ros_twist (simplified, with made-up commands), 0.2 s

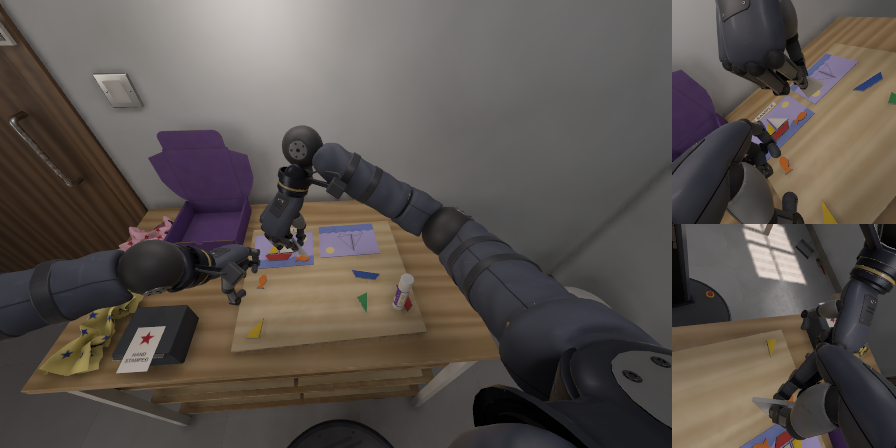R 497 -52 206, 10 -20 -97, -42 88 -22, 0, tips 15 34 124, 17 50 125, 6 45 67, -10 41 59, -22 41 54. L 457 61 165, -8 -11 -99, -87 50 2, 27, tips 16 -17 107, 17 -76 108, 6 -43 74, -10 -40 66, -21 -39 59. Base. Camera 128 -25 633, 67 -22 -71, -32 -95 0

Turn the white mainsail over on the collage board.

right_twist: {linear: {x: 0.015, y: -0.038, z: -0.071}, angular: {x: -0.39, y: -0.26, z: 1.16}}
right_gripper: {position: 0.000}
right_thumb: {thumb_x: 0.000, thumb_y: 0.000, thumb_z: 0.000}
right_index: {index_x: 0.000, index_y: 0.000, index_z: 0.000}
right_middle: {middle_x: 0.000, middle_y: 0.000, middle_z: 0.000}
right_ring: {ring_x: 0.000, ring_y: 0.000, ring_z: 0.000}
right_little: {little_x: 0.000, little_y: 0.000, little_z: 0.000}
left_twist: {linear: {x: -0.042, y: 0.032, z: -0.075}, angular: {x: 0.64, y: 0.22, z: -1.32}}
left_gripper: {position: 0.027}
left_thumb: {thumb_x: 0.000, thumb_y: 0.000, thumb_z: 0.000}
left_index: {index_x: 0.000, index_y: 0.000, index_z: 0.000}
left_middle: {middle_x: 0.000, middle_y: 0.000, middle_z: 0.000}
left_ring: {ring_x: 0.000, ring_y: 0.000, ring_z: 0.000}
left_little: {little_x: 0.000, little_y: 0.000, little_z: 0.000}
cmd_vel: {linear: {x: 0.000, y: 0.000}, angular: {z: 0.00}}
